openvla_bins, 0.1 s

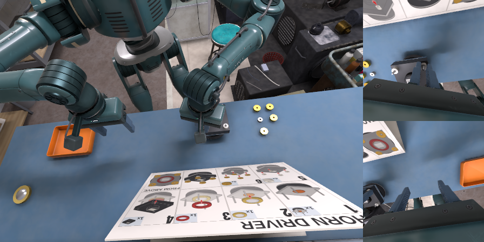R -180 24 491, 12 43 89, -99 12 7, 72. L 67 20 554, 13 44 89, -94 -23 25, 14. Base. Camera 587, -13 -44 -89

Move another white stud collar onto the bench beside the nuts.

128 128 128 128 128 128 167 128 127 125 128 128 128 21 128 128 128
